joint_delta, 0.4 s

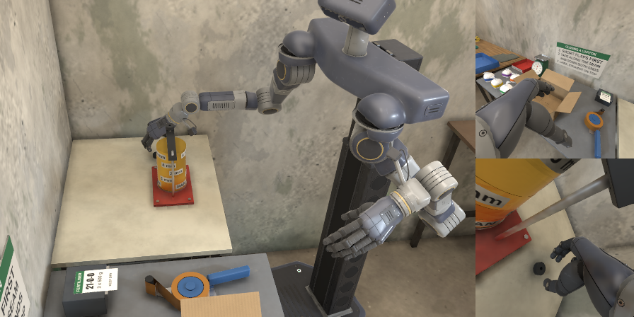R joints 91 41 -82 83 34 -48 -23, 474 -497 58, 4 -35 -93, 99 12 0, 44, tips 15 17 124, 24 76 126, 6 76 126, -10 40 66, -22 39 60. L joints -42 -52 126 128 100 -83 32, 278 391 380, 49 -50 -71, -78 -62 -11, 96, tips 15 12 123, 21 -106 124, 4 -106 125, -13 -107 122, -28 -104 102. Torso joints 632. Base. Camera 828 1007 1132, -34 -73 -59, -92 38 7

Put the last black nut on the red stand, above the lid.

R500490496481496522491500t500500500i500499500m500500500r500500499l500500499 Lt500500500 B500500500
